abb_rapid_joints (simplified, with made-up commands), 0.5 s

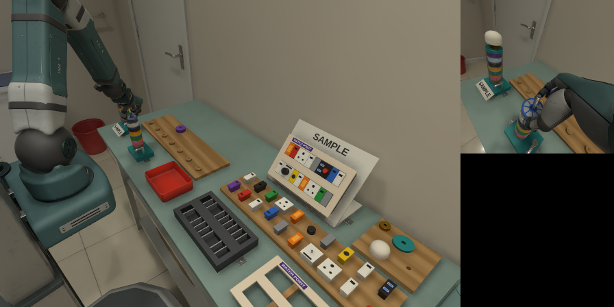R joints -41 24 129 -16 35, 425 357 184, -9 38 -92, 97 23 0, 28, tips 15 16 124, 15 75 125, 6 44 64. Torso joints 691. Base. Camera -14 -659 718, 58 58 -58, 70 -71 -1
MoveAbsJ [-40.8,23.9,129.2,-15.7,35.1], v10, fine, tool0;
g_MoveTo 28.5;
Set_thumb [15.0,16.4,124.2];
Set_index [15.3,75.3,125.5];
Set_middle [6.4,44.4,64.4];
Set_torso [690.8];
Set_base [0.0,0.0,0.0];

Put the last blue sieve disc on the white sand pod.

MoveAbsJ [-40.8,26.0,129.1,-17.9,35.2], v30, fine, tool0;
g_MoveTo 34.8;
Set_thumb [15.2,11.6,124.2];
Set_index [15.0,80.3,125.6];
Set_middle [6.4,44.4,64.3];
